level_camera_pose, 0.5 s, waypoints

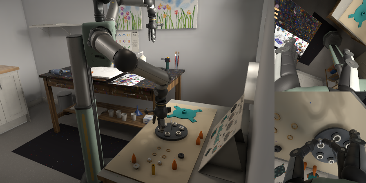R 105 613 1071, -1 100 3, -15 -3 99, 13, tips 0 -17 145, 23 84 143, 0 14 146, -23 87 141. L 124 180 1824, 0 100 0, 2 0 -100, 126, tips 0 76 145, 23 -74 147, 0 -74 147, -23 -74 147. Base. Camera 1491, -2 33 94, 100 5 0
R526653518499600503485497599013t500500500i500500500m500500500r500500500 L531545706500600500502500400126t500500500i500500500m500500500r500500500 B500500500

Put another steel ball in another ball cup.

R527658534499600504484496599000t500504498i500498501m500492497
